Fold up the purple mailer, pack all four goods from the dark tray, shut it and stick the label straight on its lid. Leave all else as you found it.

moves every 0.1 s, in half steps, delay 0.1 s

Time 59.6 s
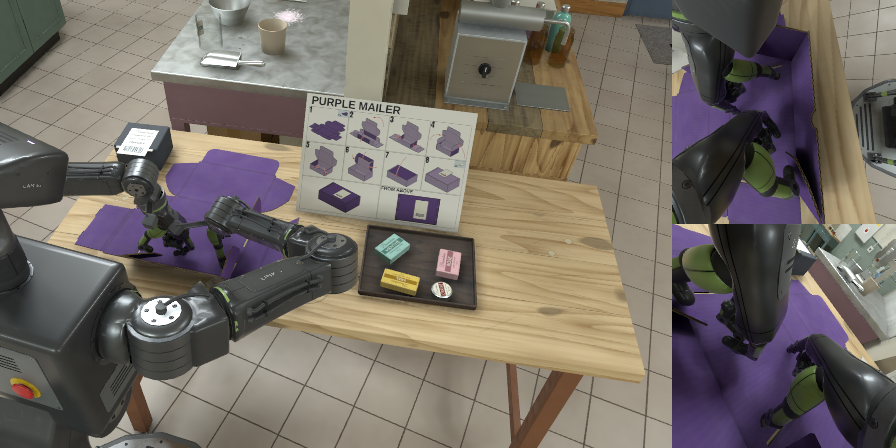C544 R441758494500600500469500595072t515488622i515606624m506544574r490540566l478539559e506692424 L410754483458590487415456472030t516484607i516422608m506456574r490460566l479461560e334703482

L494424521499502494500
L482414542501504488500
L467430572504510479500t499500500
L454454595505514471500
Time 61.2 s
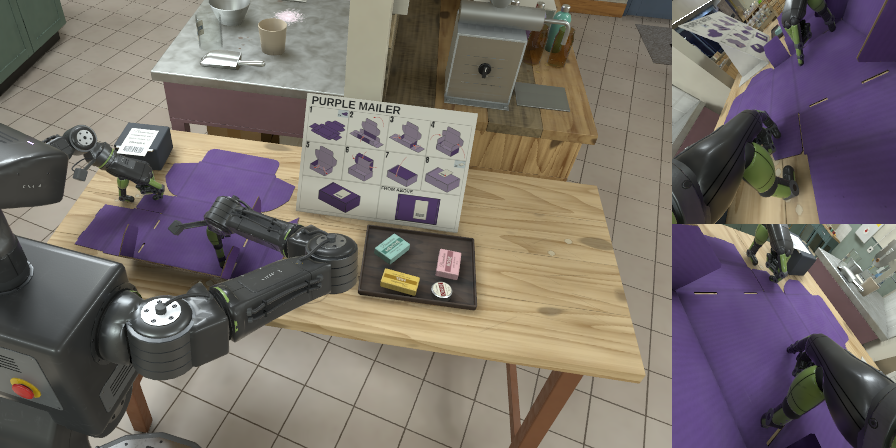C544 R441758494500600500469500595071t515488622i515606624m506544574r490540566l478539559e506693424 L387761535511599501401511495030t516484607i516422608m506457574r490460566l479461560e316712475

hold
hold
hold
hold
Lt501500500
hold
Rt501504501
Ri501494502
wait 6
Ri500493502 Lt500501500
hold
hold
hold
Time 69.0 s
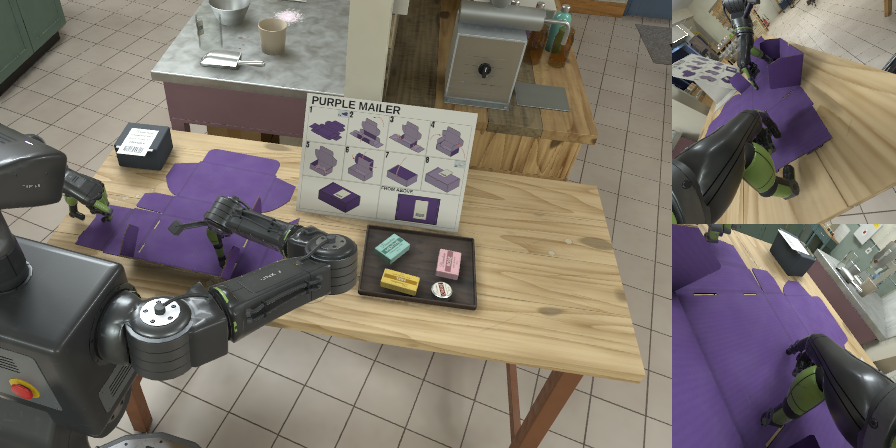C544 R441758495500600501469499595068t515489623i515602625m506544574r490540566l478539559e507693424 L362760512511599498403511522029t516483607i516422608m506457574r490460566l479461560e291711461

L502504500500500502500
hold
Lt499501500
hold
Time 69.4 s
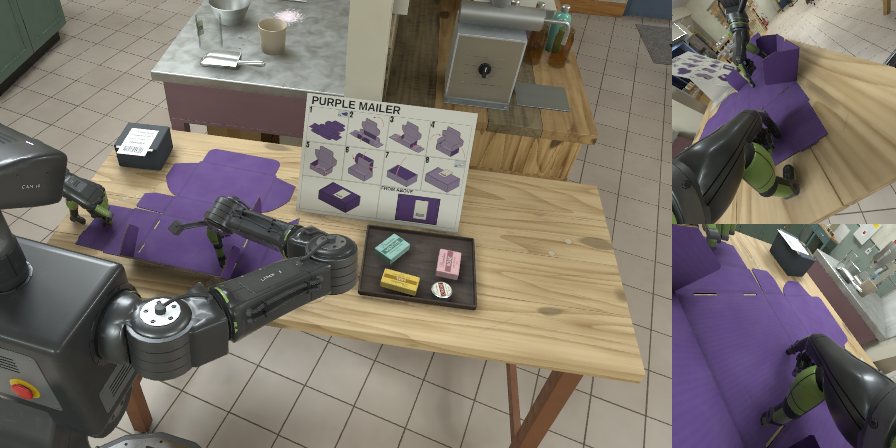C544 R441758495500600501469499595068t515489623i515601625m506544574r490540566l478539559e507693424 L362762512510599498403510522029t516483607i516422608m506457574r490460566l479461560e291711461

hold
L502478500
L502452502e495478507
L505416508e495466513
L511392511500498500500e504462520
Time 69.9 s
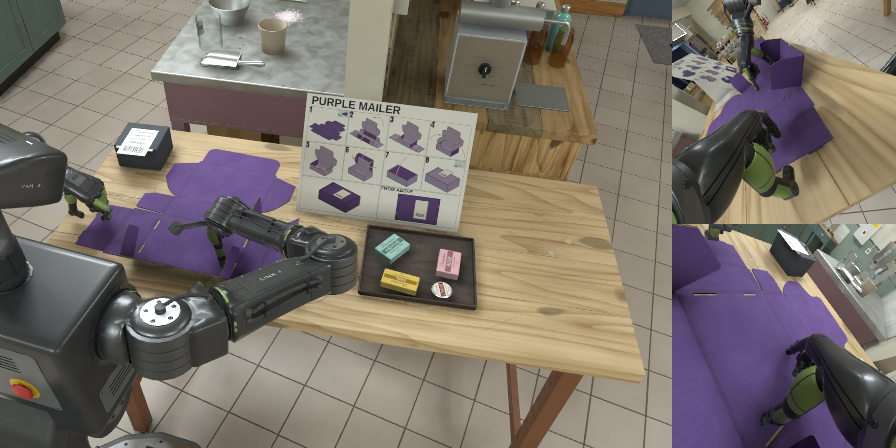C544 R441758495500600501469499595068t515489623i515601625m506544574r490540566l478539559e507693424 L362752513510599498403510522030t516484607i516422608m506457574r490460566l479461560e291707463

L533394529500492500500
Rt501503500 L555416548500484500500
L573462563500478500500
L582504568500476500500
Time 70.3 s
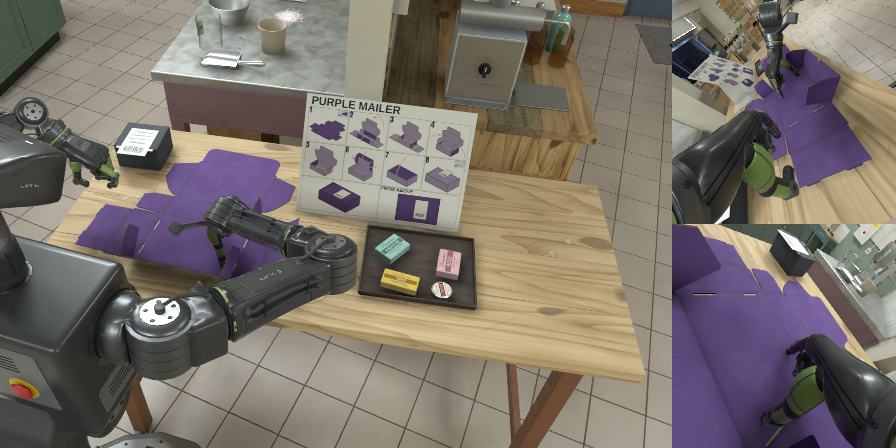C544 R441758495500600501469499595068t515489623i515602625m506544574r490540566l478539559e507692424 L372735523511599499401511511030t516484607i516422608m506457574r490460566l479461560e300703471

L577552564500478500500
Rt500504501 L562588552502482500500
Rt500504501 L542604536502488500500e553534508
L527598523502492500500
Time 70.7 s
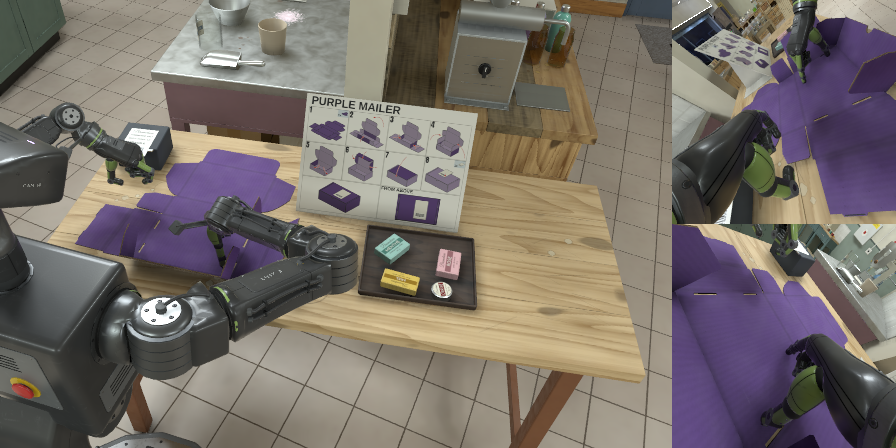C544 R441758495500600501469499595068t515489622i515601625m506544574r490540566l478539559e507692424 L386751535511599499401511498030t516484607i516422608m506457574r490460566l479461560e315708476

L511572511
Rt500503501 L504544502
L500516500
hold
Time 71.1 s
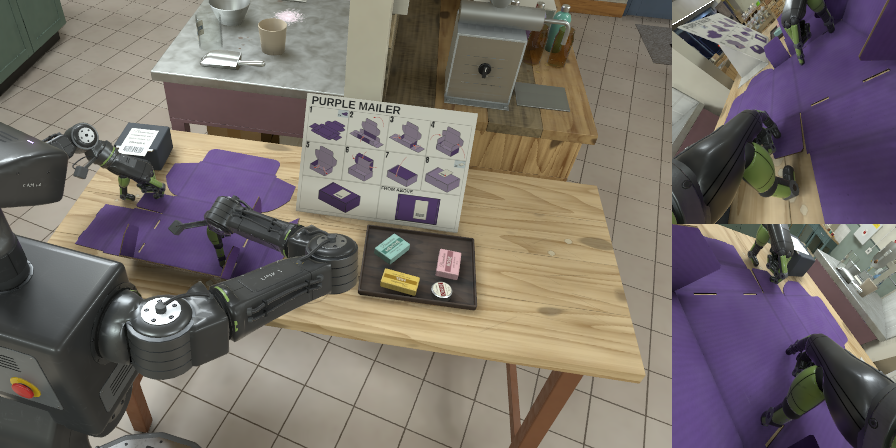C544 R441758495500600501469499595068t515489623i515601625m506544574r490540566l478539559e507692424 L387761536511599500401511497030t516484607i516422608m506457574r490460566l479461560e318712476

hold
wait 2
L510500495
L519498494t501500500
L523496491500500500500
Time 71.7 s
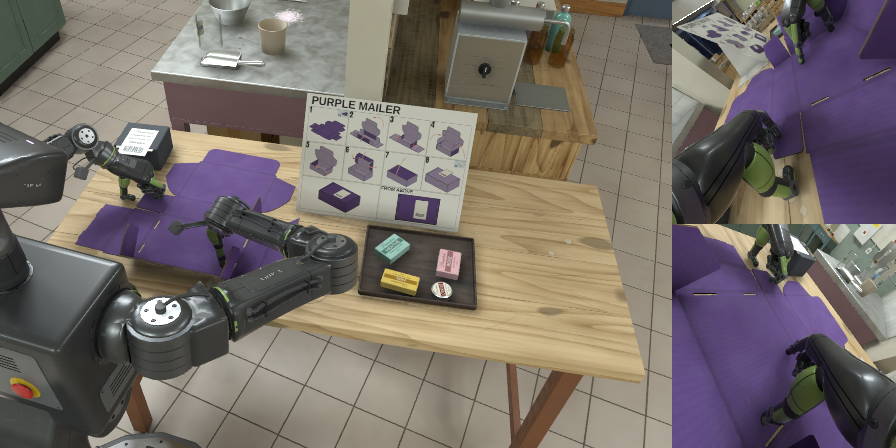C544 R441758495500600501469499595067t515490623i515601625m506544574r490540566l478539559e507692424 L388761536511599500401511497030t515484607i516422608m506457574r490460566l479461560e319712476

L519496494
L512498497
L508496497
L506492497t500499500
